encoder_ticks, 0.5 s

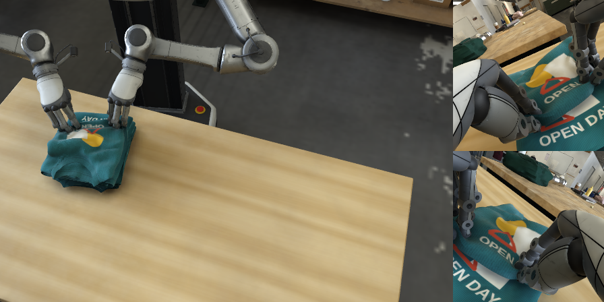R joints 61 55 -92 130 1 -60 104, 558 -53 884, 22 27 -94, 92 28 29, 0, tips 18 45 134, 26 56 136, 6 62 133, -11 57 129. L joints 44 45 -75 135 -2 -86 96, 532 62 886, 28 -21 -94, -96 3 -29, 2, tips 17 -44 135, 26 -60 137, 6 -66 135, -11 -55 132. Torso joints 689. Base. Camera 1370 457 1908, -60 -6 -80, -10 100 0
2747,2673,1006,3527,2054,1365,3229,0,18,45,134,26,56,136,6,62,133,-11,57,129,2544,2557,1197,3587,2020,1074,3138,2,17,-44,135,26,-60,137,6,-66,135,-11,-55,132,689,0,0,2048

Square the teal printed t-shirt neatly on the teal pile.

2736,2655,998,3565,2041,1262,3268,0,23,84,112,18,30,123,6,55,130,-11,57,129,2540,2556,1194,3598,2014,1062,3137,0,23,-84,112,19,-30,123,6,-55,130,-11,-55,132,690,0,0,2048
